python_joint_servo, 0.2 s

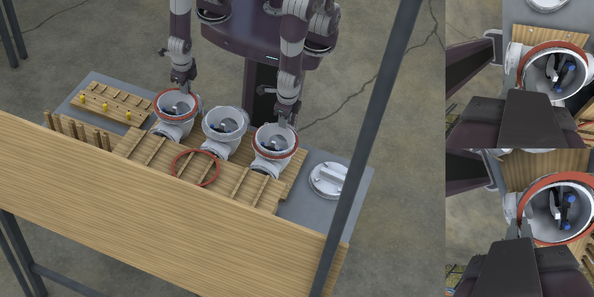R joints 2 4 62 107 0 14 -90, 266 -197 173, -13 1 -99, 99 -4 -13, 10. L joints -4 33 22 135 -1 -3 91, 263 174 172, -10 1 -99, 99 -7 -11, 20. Torso joints 829. Base. Camera 1574 491 1559, -61 -25 -76, -41 91 3
right.servo_j([0.039, 0.075, 1.084, 1.872, 0.001, 0.244, -1.569])
right.gripper.move(0.010)
left.servo_j([-0.070, 0.572, 0.376, 2.351, -0.025, -0.052, 1.592])
left.gripper.move(0.020)
torso.move(0.829)
base.move(0.000, 0.000, 0.000)

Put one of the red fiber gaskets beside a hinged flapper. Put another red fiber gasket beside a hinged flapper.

right.servo_j([0.038, 0.082, 1.085, 1.867, -0.002, 0.246, -1.564])
right.gripper.move(0.020)
left.servo_j([-0.074, 0.579, 0.378, 2.345, -0.011, -0.055, 1.583])
left.gripper.move(0.025)
